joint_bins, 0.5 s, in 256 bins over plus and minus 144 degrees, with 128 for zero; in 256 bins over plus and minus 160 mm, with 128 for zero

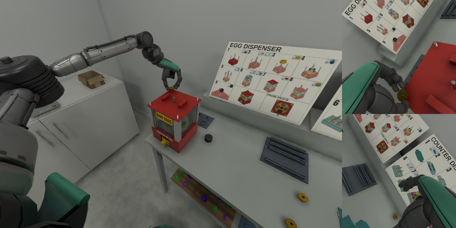R joints 130 94 -102 104 96 -74 -4, 459 -439 1087, -1 1 -100, 96 26 -1, 96, tips 15 -12 123, 24 106 124, 6 106 126, -10 41 66, -22 39 60. L joints 107 56 -95 79 107 -62 -20, 605 264 1025, -4 2 -100, -75 66 4, 23, tips 15 -25 124, 23 -63 125, 6 -65 124, -9 -40 57, -22 -41 52. Torso joints 245. Base. Head 25 34. Camera 134 39 1305, 67 35 -65, 42 -91 -5

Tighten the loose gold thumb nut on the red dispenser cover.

128 128 128 128 128 128 128 254 128 128 128 128 128 128 128 128 128 128 128 128 128 128 128 136 124 119 139 98 117 196 49 127 130 128 128 130 128 129 129 129 127 128 135 128 130 135 130 128 128 128 128 128
